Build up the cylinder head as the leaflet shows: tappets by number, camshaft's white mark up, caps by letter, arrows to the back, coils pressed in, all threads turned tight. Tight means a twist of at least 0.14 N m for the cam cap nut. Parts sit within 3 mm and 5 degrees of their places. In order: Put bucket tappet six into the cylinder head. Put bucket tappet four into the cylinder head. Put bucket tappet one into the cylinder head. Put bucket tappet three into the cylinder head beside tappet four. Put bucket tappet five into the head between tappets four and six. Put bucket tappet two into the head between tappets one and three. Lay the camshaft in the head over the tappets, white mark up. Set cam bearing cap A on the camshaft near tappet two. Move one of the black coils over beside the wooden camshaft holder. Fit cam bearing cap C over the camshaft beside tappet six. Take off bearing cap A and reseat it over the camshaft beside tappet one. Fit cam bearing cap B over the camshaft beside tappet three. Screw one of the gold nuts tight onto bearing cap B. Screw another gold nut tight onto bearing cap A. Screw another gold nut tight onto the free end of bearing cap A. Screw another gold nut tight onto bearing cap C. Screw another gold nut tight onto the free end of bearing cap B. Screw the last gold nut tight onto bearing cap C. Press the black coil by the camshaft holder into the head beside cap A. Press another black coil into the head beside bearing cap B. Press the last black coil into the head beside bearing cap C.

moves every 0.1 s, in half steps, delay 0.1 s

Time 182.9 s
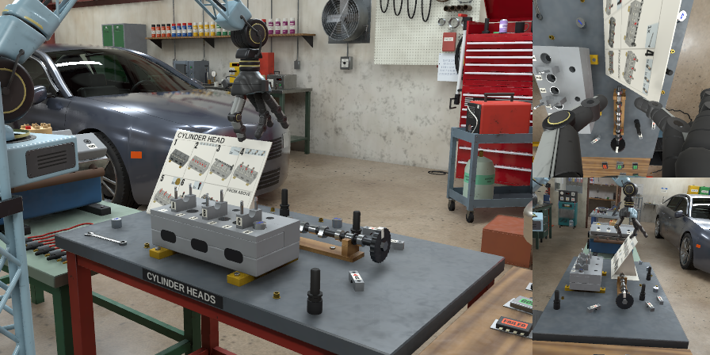C512 R489557665500600500565500576045t500464676i530625657m500533678r470625657e412421608

R490500625502502499500
R489500623
R489500623
R490504625
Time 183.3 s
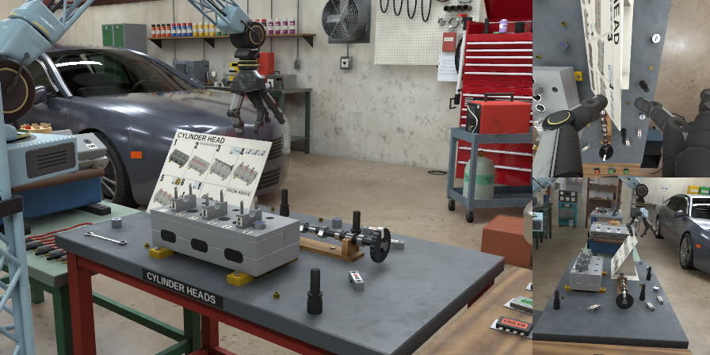C512 R487557692500600500566500575045t500464676i530625657m500533678r470625657e413432622

R489510623
R491528616
R491554605502502499500
R493582585
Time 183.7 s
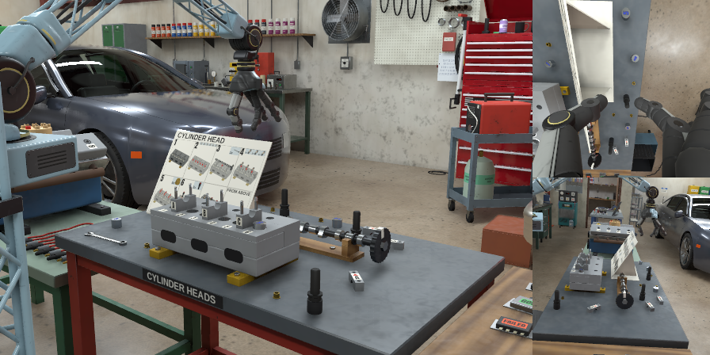C512 R485559718500600499566500575045t500464676i530625656m500533678r470625656e415447636

R495606558
R499618535
R501624519
R502624514
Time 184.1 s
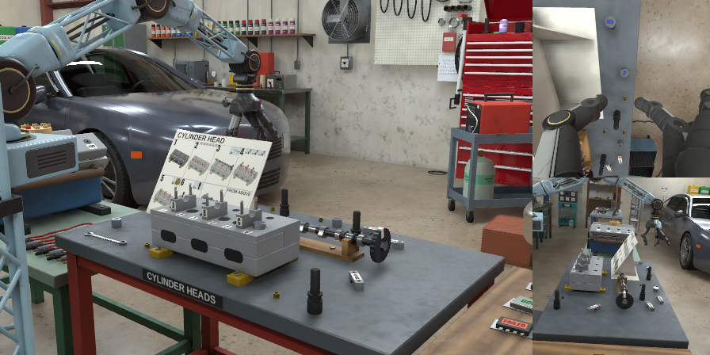C512 R483580732500600499566501575045t500464676i530625656m500533678r470625656e418467648

R501622513
R500604511
R500580506
R502552504
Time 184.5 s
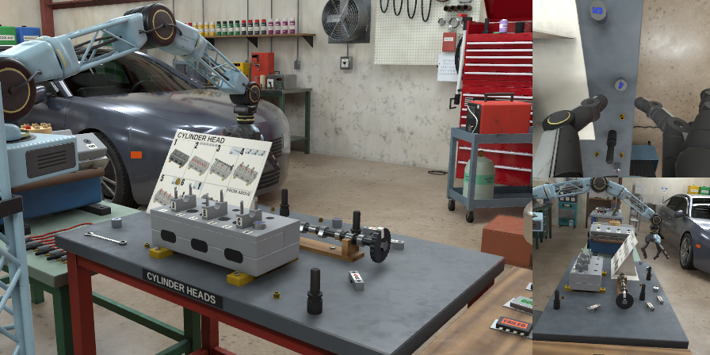C512 R483606736500600499566500575045t500464676i530625656m500533678r470625656e421484653

R500530500
R500516500
R500508500
R500504500
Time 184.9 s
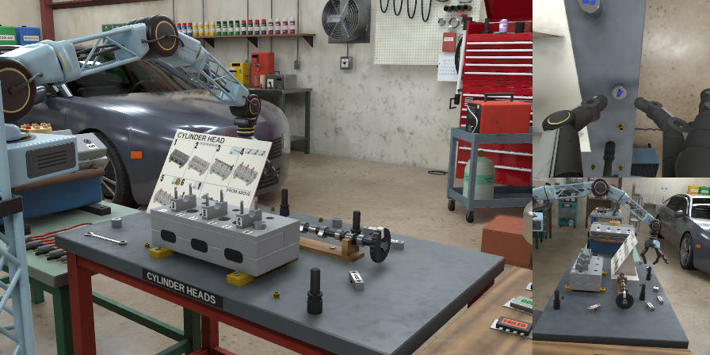C512 R483614736500600500566500575045t500464676i530625656m500533678r470625656e422490654

hold
R500500500
hold
hold
R499518498
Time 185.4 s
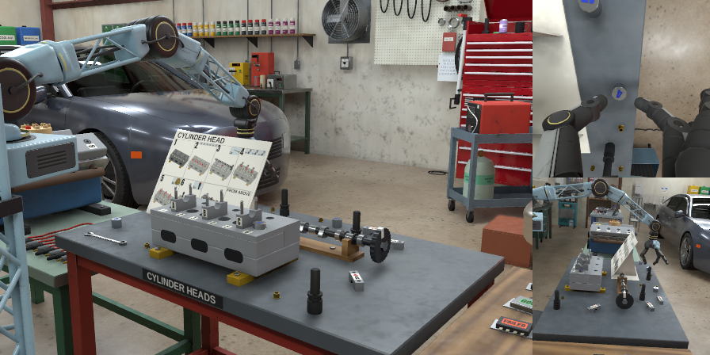C512 R483615736500600500566500575045t500464676i530625656m500533678r470625656e422490654

R498536496
R497542497
R497532497
R499522498
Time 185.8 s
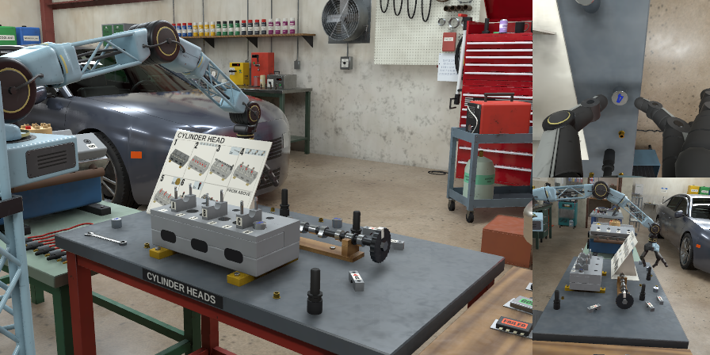C512 R483620736500600500566500575045t500464676i530625656m500533678r470625656e422494655

R499516498
R500510500
hold
hold
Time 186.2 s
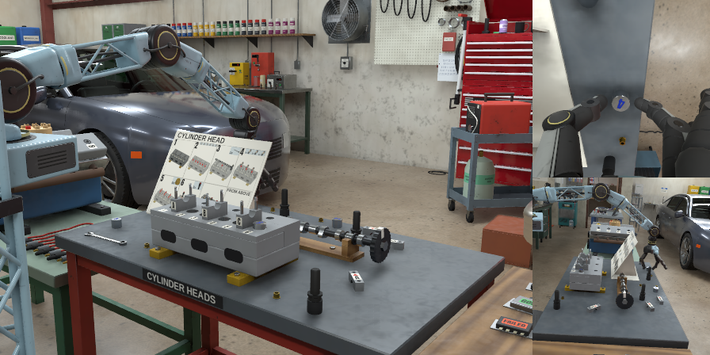C512 R483624736500600500566500575045t500464676i530625656m500533678r470625656e423496655

hold
Rt500503500m500497500
Rt500505500m500496500
Rm500496500
Rt500505500m500496500
Rt500504500m500496500
